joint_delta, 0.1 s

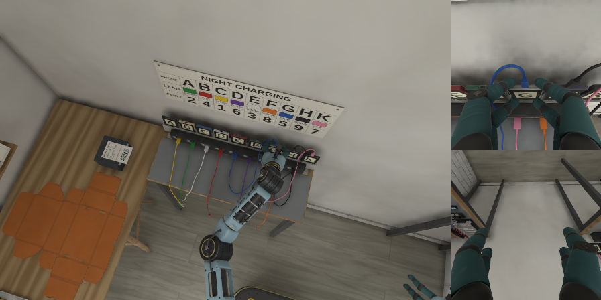R joints 27 76 22 132 -92 109 128, 391 -350 1056, 57 0 -82, 0 100 0, 112, tips 19 -66 131, 19 66 131, -19 66 131, -19 -66 131. L joints 73 28 -46 71 36 -72 117, 743 236 989, 78 3 -63, 0 -100 -4, 28, tips 19 21 131, 19 -23 131, -19 -19 131, -19 19 131. Torso joints 568. Base. Camera 267 294 2227, 32 10 -94, 28 -96 0

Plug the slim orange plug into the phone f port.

R500500500500500500500500t500500500i500500500m500500500r500500500 L500500500500500500500498t500500501i500502500m500498501r500502500 B500500500
